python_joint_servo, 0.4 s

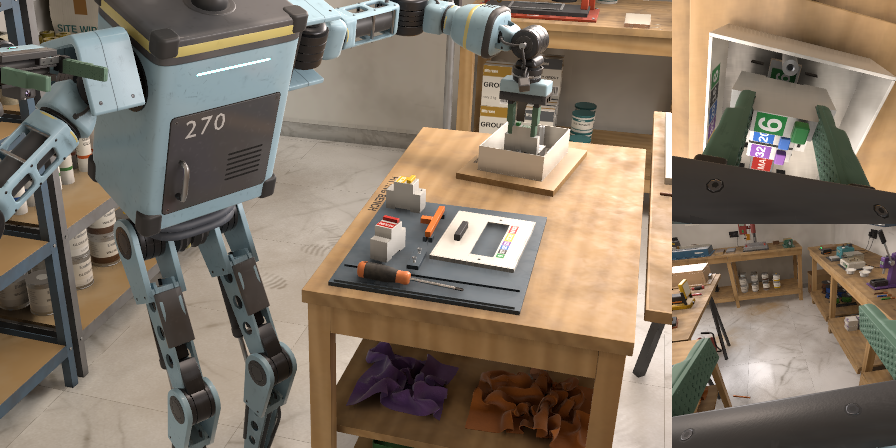R joints 34 54 52 129 -88 79 -6, 372 -435 1333, 91 40 -7, 41 -90 15, 110. L joints 87 98 -77 83 -85 82 -86, 311 694 975, 1 -1 -100, -94 -34 0, 44. Torso joints 471. Base. Camera 1532 -961 1678, -68 60 -43, 66 75 -1
right.servo_j([0.600, 0.947, 0.916, 2.244, -1.540, 1.384, -0.103])
right.gripper.move(0.110)
left.servo_j([1.515, 1.715, -1.351, 1.444, -1.492, 1.430, -1.494])
left.gripper.move(0.044)
torso.move(0.471)
base.move(0.000, 0.000, 0.000)

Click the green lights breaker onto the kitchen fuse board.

left.servo_j([1.477, 1.706, -1.393, 1.441, -1.480, 1.348, -1.491])
left.gripper.move(0.034)
